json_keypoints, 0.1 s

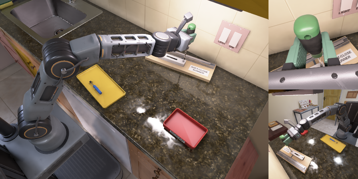R 710 -250 193, 95 -13 -29, -14 -99 1, 30. Base. Camera 90 -520 686, 42 42 -80, 67 -74 -3
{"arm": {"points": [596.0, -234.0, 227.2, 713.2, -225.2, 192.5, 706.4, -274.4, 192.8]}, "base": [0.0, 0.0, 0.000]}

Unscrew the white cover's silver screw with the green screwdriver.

{"arm": {"points": [613.9, -188.2, 227.8, 716.5, -240.7, 192.7, 705.5, -258.0, 192.5]}}
